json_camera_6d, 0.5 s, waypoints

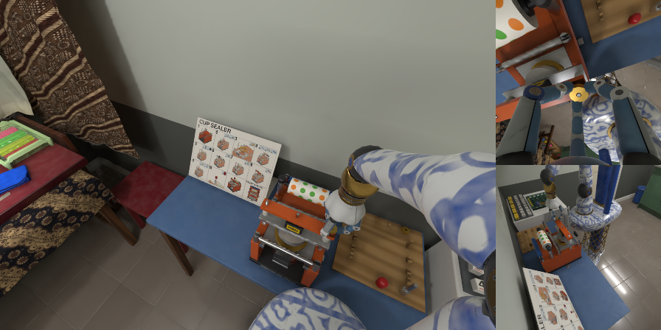R 233 172 598, 0 69 72, 20 71 -68, 21, tips 0 -17 145, 15 10 145, -19 9 146. Base. Camera 1604, 0 -69 -72
{"arm": {"position": [0.233, 0.172, 0.598], "rotation": [0.981, -0.140, 0.137, 0.196, 0.711, -0.676], "gripper": 0.021, "thumb": [0.000, -0.017, 0.145], "index": [0.015, 0.010, 0.145], "middle": [-0.019, 0.009, 0.146]}, "base": [0.000, 0.000, 0.000]}

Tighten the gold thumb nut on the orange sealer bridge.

{"arm": {"position": [0.233, 0.169, 0.595], "rotation": [0.943, -0.244, 0.226, 0.332, 0.681, -0.652], "gripper": 0.025, "thumb": [0.000, -0.019, 0.145], "index": [0.016, 0.010, 0.146], "middle": [-0.022, 0.009, 0.147]}, "base": [0.000, 0.000, 0.000]}
